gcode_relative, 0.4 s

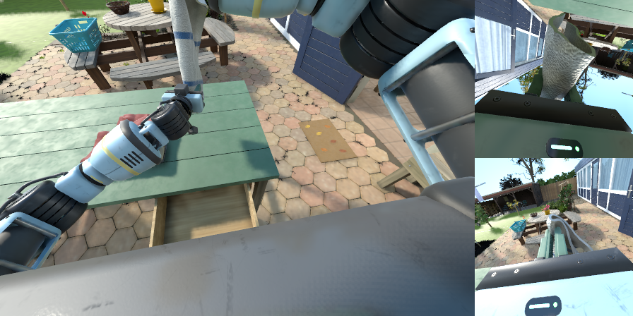R 714 35 1347, 100 6 0, 6 -100 1, 6. L 698 51 1031, 96 -23 -15, 23 97 -1, 34. Base. Head -10 55. Camera 167 -13 1339, 57 -10 -82, -17 -98 0

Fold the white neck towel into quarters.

T1 G91 G1 X0.0 Y0.0 Z0.0 A0.0 B0.0 C0.0 S7.1
T2 G91 G1 X-4.3 Y1.5 Z-15.5 A0.0 B0.0 C0.0 S29.7
